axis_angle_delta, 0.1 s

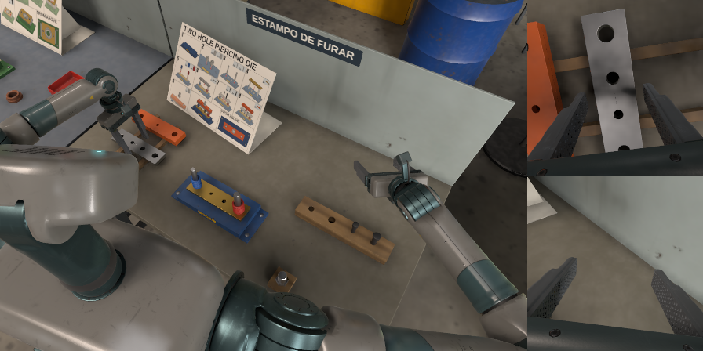R 646 -329 208, 74 34 -58, 42 -91 0, 100. L 590 452 41, -3 -14 -99, -97 23 0, 74. Base. Camera -22 -252 1051, 52 20 -83, 34 -94 -1

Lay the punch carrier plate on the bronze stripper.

right position: 0.0 0.0 0.0; rotation: 0.99 -0.15 0.03 0.1
left position: 0.0 -0.1 -1.2; rotation: 0.64 -0.76 0.13 0.2
base: 0.0 0.0 0.0
